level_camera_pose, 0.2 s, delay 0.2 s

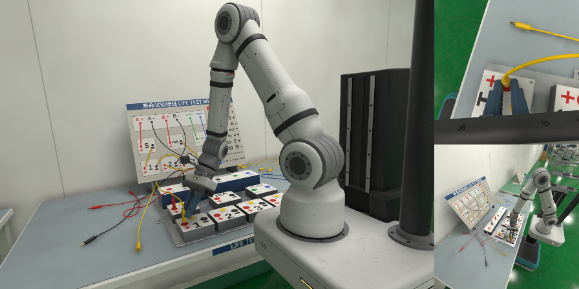R -117 349 733, -45 81 -39, -65 0 76, 11. Base. Camera 421, -1 19 98, 100 7 0
R471587433455581461435500576011 B500500500

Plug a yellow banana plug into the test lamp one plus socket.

R470591433455581461435500576000
